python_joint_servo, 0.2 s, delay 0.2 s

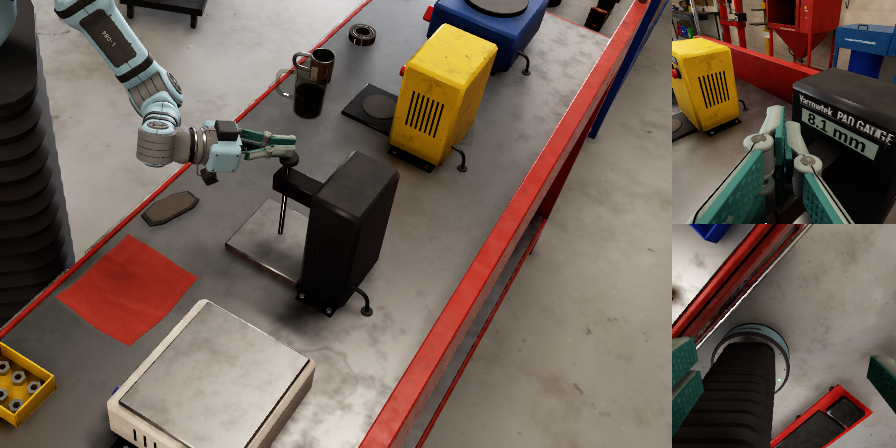R joints 68 0 46 0 -114 0, 552 -212 226, 0 0 -100, 0 -100 0, 120. L joints 10 32 107 -50 -105 67, 330 569 267, -3 98 -19, 100 3 0, 0. Torso joints 504. Camera 1367 249 1259, -63 27 -73, 26 96 13
right.servo_j([1.183, 0.000, 0.803, 0.000, -1.986, 0.001])
right.gripper.move(0.120)
left.servo_j([0.180, 0.551, 1.872, -0.879, -1.834, 1.170])
left.gripper.move(0.000)
torso.move(0.504)

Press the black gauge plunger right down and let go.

right.servo_j([1.183, -0.001, 0.801, 0.000, -1.985, 0.001])
left.servo_j([0.256, 0.609, 1.960, -0.847, -1.920, 1.038])
